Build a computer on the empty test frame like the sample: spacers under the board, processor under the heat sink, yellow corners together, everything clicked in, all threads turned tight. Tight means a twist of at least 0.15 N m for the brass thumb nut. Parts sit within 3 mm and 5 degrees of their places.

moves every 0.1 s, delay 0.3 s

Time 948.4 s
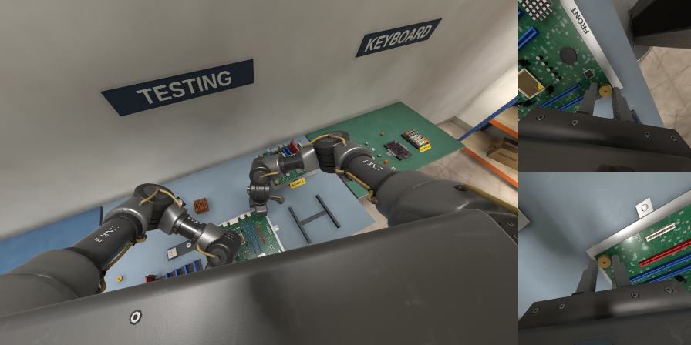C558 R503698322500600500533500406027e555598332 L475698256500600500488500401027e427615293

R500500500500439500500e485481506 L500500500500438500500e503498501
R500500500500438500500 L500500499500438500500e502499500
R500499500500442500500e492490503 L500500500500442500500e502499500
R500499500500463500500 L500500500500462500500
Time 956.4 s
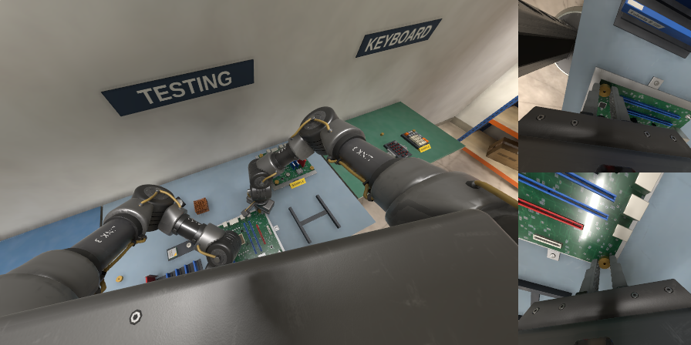C558 R504698322500600501420500560019e547586336 L475698255500600500456500590019e429614294

R500500500500514501500 L501500499500514500500
L501500499500503500500
hold
hold
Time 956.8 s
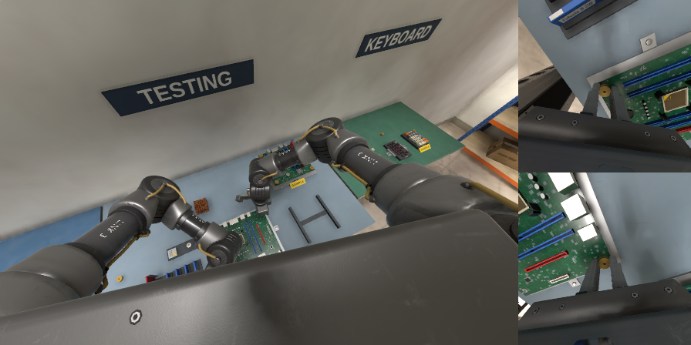C558 R504698322500600500481500598019e552593334 L474698255500600500527500596019e432610298

R500500500500522500500 L501500499500521500500e500502499
R499500500500545500500 L501500499500543500500e500502499
R499499500500556500500 L501500499500554500500
R499499500500557500500 L501500499500555500500e499502498
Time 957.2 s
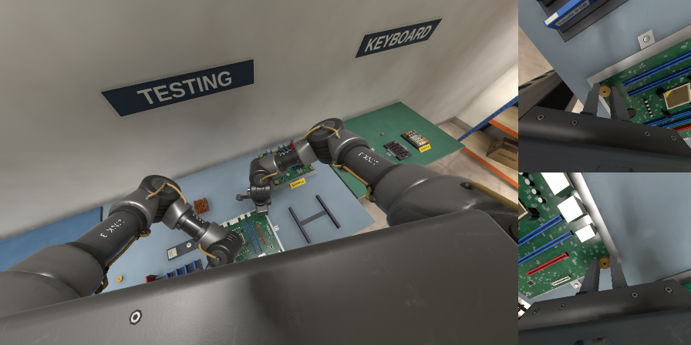C558 R504698322500600500482500598019e552593334 L475698256500600500529500596019e433610298

R499499500500558501500 L501500499500555500500
R499499500500558501500 L501500499500556500500e497504497
R499499500500557501500 L501500499500556500500
R499499500500557500500 L500500499500555500500e498501499
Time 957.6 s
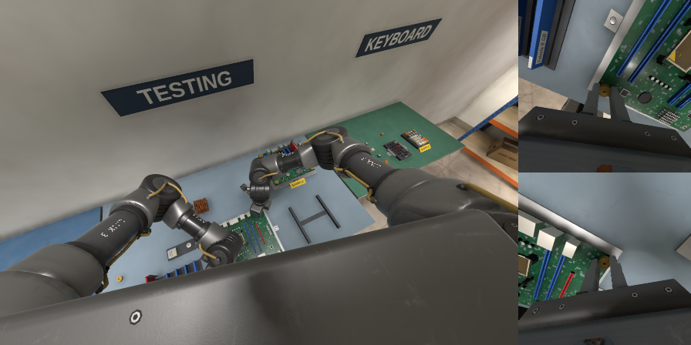C558 R504698322500600500549500587019e555598331 L474698255500600500582500557019e433610298

R499499500500558500500 L500500499500556500500e498501500
R499499500500557500500 L500500499500556500500
R499499500500557500500e503506496 L500500499500556500500e498501499
R499499500500554500500e500500500 L500500499500553500500
